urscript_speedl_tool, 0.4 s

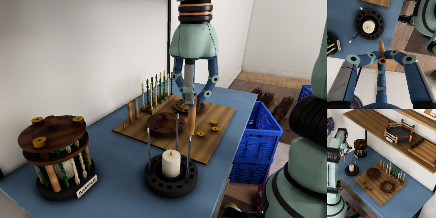R 62 176 384, 4 100 0, 67 -3 -74, 10, tips 0 -12 146, 12 7 146, -11 6 146. Base. Camera 1258, 0 47 88, 100 0 0

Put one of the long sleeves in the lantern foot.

speedl(in_tool([-0.003, -0.003, 0.077, 0.00, 0.00, 0.00]), a=5)
rq_move(255)
set_thumb([0.000, 0.000, 0.000])
set_index([0.000, 0.000, 0.000])
set_middle([0.000, 0.000, 0.000])
set_base([0.000, 0.000, 0.000])
